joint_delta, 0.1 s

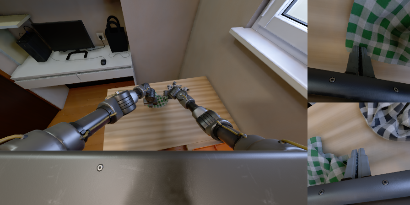R joints 35 6 -40 51 -14 -42 53, 685 -126 52, 56 12 -82, 2 -99 -13, 2. L joints 53 -14 -65 12 -46 -36 95, 579 28 15, 12 1 -99, 7 -100 0, 4. Torso joints 914. Base. Head 0 58. Camera 118 0 815, 53 0 -85, 0 -100 0

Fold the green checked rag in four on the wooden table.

R501499500497500501499502 L498499504496506499492497 B500500500
